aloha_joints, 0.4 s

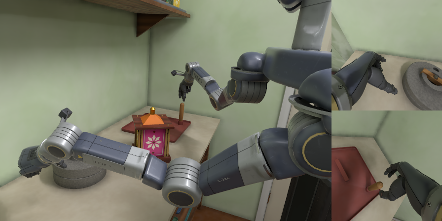R joints 84 71 -28 41 19 -71 14, 264 -851 985, 0 0 -100, 19 -98 0, 52, tips 15 13 124, 24 81 125, 6 80 125, -10 40 66, -21 39 60. L joints -24 57 26 48 4 -56 19, 719 -41 948, 8 -61 -79, -99 -12 -1, 66, tips 15 10 124, 15 -100 126, 6 -44 74, -10 -40 66, -22 -39 60. Torso joints 582. Base. Camera 347 574 1354, 1 -95 -31, -100 -3 7
[-0.422, 0.994, 0.448, 0.843, 0.069, -0.982, 0.336, 0.69, 0.015, 0.010, 0.124, 0.015, -0.100, 0.126, 0.006, -0.044, 0.074, -0.010, -0.040, 0.066, -0.022, -0.039, 0.060, 1.468, 1.238, -0.494, 0.713, 0.329, -1.240, 0.248, 0.55, 0.015, 0.013, 0.124, 0.024, 0.081, 0.125, 0.006, 0.080, 0.125, -0.010, 0.040, 0.066, -0.021, 0.039, 0.060, 0.582, 0.000, 0.000, 0.000]

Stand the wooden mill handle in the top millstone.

[-0.422, 0.994, 0.448, 0.843, 0.069, -0.981, 0.336, 0.69, 0.014, 0.010, 0.124, 0.015, -0.103, 0.124, 0.006, -0.044, 0.074, -0.010, -0.040, 0.066, -0.021, -0.039, 0.060, 1.473, 1.166, -0.492, 0.716, 0.317, -1.177, 0.250, 0.47, 0.015, 0.018, 0.124, 0.024, 0.078, 0.125, 0.006, 0.078, 0.125, -0.011, 0.040, 0.066, -0.021, 0.039, 0.059, 0.582, 0.000, 0.000, 0.000]
